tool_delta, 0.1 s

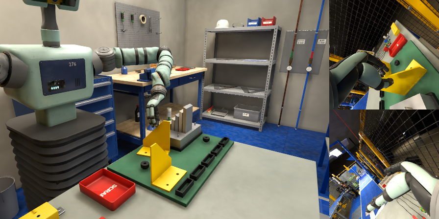R -287 -122 461, 100 7 2, 2 2 -100, 81, tips 13 -10 103, 18 89 104, 3 90 105. L -35 282 709, 16 93 -33, 34 26 90, 19, tips 13 -24 104, 17 -55 105, 3 -55 105. Base. Camera 401, 0 30 95, 100 0 0

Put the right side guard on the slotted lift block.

R500500501500500500500 L500500517501501499501t500500500i500500500m500500500 B500500500
